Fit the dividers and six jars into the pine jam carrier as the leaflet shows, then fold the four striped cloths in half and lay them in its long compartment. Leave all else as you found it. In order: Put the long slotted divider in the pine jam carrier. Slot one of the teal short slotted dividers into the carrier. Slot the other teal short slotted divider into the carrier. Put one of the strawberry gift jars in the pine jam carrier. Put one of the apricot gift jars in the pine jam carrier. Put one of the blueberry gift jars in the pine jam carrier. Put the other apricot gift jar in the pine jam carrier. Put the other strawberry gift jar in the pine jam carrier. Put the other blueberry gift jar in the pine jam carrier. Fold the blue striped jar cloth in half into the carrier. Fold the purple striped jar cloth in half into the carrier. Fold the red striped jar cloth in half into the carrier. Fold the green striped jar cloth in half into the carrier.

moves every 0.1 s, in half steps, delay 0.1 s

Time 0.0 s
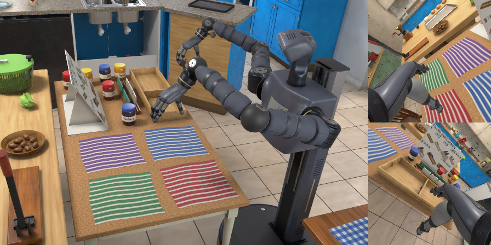C531 R519707753500600500407500463096t515488623i521606624m504606625r487607622l472604602e611682740 L495691578500600500593500537096t515512623i521394624m504394625r487393622l472396602e567660524

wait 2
L501502502502500499500
L504506507506502498500
L506508510512502495500e502504493
L508510515516502494500e505500490
L512512519520502493500e504504489
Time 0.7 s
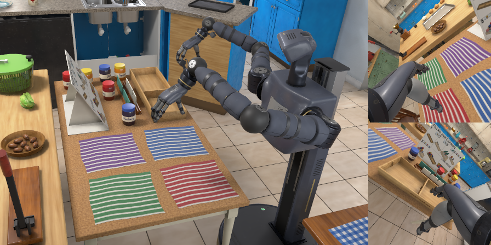C531 R519707753500600500407500463096t515488623i521606624m504606625r487607622l472604602e611682740 L496692579502600504593497536096t515512623i521394624m504394625r487393622l472396602e567661523

L515514526526502490500e504508486
L518514532532502488500e504510483
L520512535536502487500e504512480
L525508537539502484500e506514479
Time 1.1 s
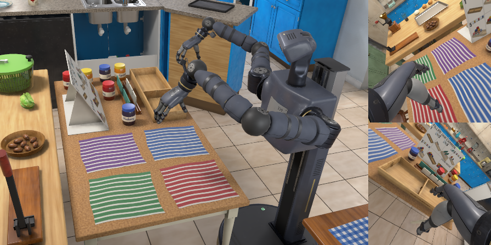C531 R519707753500600500407500463096t515488623i521606624m504606625r487607622l472604602e611682740 L499695586509597523593484532096t515512623i521394624m504394625r487393622l472396602e568662521

L529504542544500483500e507514478
L530498543548498479500e507512478
L532490546552496478500e507516475
L531480545555492475500e510518472
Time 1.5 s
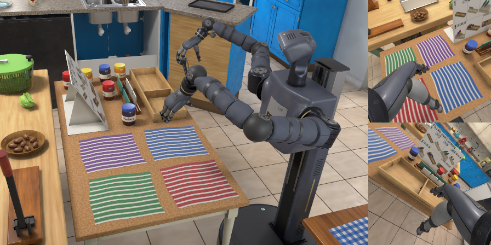C531 R519707753500600500407500463096t515488623i521606624m504606625r487607622l472604602e611682740 L505696596521583552590462524096t515512623i521394624m504394625r487393622l472396602e569664516

L531468542560490471500e510520472
L530456537563488469500e512522471
L525446531565486464500e513522470
L518436521569484461500e516524467
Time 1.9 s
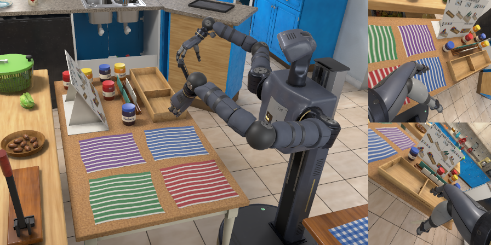C531 R519707753500600500407500463096t515488623i521606624m504606625r487607622l472604602e611682740 L512688606530548583578438508096t515512623i521394624m504394625r487393622l472396602e572669510

L511426509571480456500e518526466
L502422496570478452500e519526467
L490420482570476449500e520524469
L477422464572472445500e522526467
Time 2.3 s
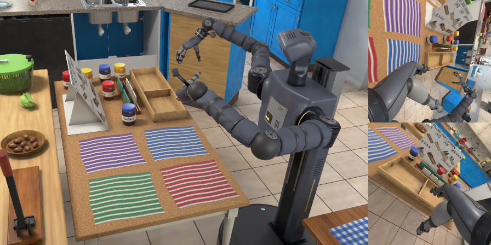C531 R519707753500600500407500463096t515488623i521606624m504606625r487607622l472604602e611682740 L515670609523491597555419480096t515512623i521394624m504394625r487393622l472396602e575673503

L466428450572472439500e523530466
L455440433572472437500e525530468
L447456419569470434500e525528470
L441472408568470429500e527528471
